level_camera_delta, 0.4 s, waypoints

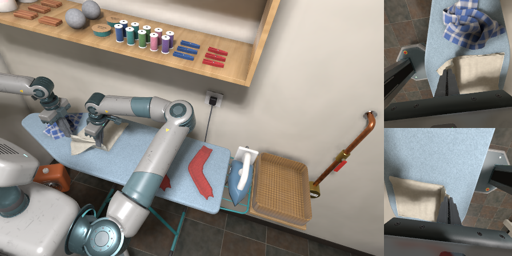R -334 878 695, -15 99 4, -26 0 -96, 3. L -488 877 738, 15 99 -5, 27 1 96, 3. Base. Camera 1844, 8 72 69, 99 -11 0

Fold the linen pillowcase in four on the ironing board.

R500502501500500500498 L500502501500500500502
